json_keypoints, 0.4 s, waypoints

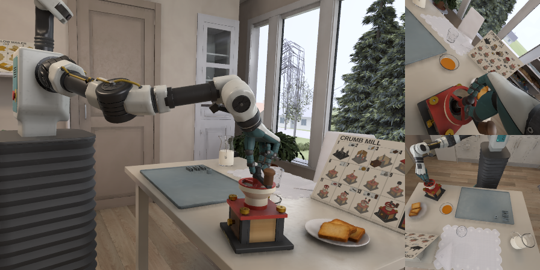R 409 -724 960, 4 0 -100, 100 5 4, 26, tips 14 24 125, 24 65 125, 7 65 126, -10 42 57, -22 41 52. Base. Camera -200 -1233 1143, 62 78 -12, 78 -62 3
{"arm": {"points": [403.9, -724.2, 1079.5, 385.8, -724.7, 958.7, 432.0, -722.5, 960.6], "thumb": [14.1, 23.9, 124.8], "index": [23.9, 65.1, 125.4], "middle": [6.9, 65.3, 125.6], "ring": [-10.2, 42.2, 57.0], "little": [-22.2, 41.3, 51.5]}, "base": [0.0, 0.0, 0.000]}

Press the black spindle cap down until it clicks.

{"arm": {"points": [405.0, -723.9, 1100.2, 384.2, -724.6, 979.4, 434.0, -722.2, 981.2], "thumb": [15.1, 24.4, 124.7], "index": [23.9, 69.2, 125.4], "middle": [6.8, 69.5, 125.9], "ring": [-10.2, 40.7, 63.8], "little": [-21.3, 39.3, 58.6]}, "base": [0.1, 0.0, 0.000]}
